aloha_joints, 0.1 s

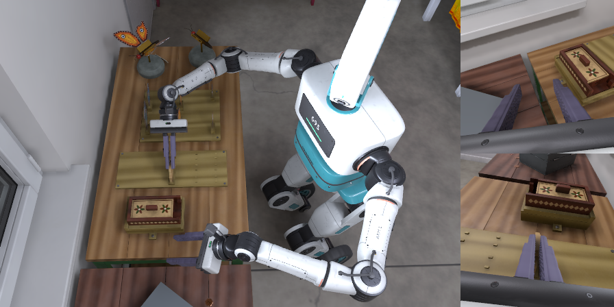R joints 56 49 -53 78 -67 61 -60, 592 -175 69, 27 77 -57, 94 -33 0, 8. L joints 91 51 -90 93 -101 38 14, 670 168 170, 67 -45 -59, -55 -83 0, 60. Torso joints 250. Base. Camera 684 591 1317, -21 -50 -84, -93 37 2
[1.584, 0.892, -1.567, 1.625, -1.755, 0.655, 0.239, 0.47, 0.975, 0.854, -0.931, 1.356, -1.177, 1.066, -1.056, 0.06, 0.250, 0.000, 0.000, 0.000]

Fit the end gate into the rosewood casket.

[1.584, 0.892, -1.567, 1.625, -1.755, 0.655, 0.239, 0.47, 0.982, 0.856, -0.931, 1.360, -1.179, 1.071, -1.046, 0.00, 0.250, 0.000, 0.000, 0.000]
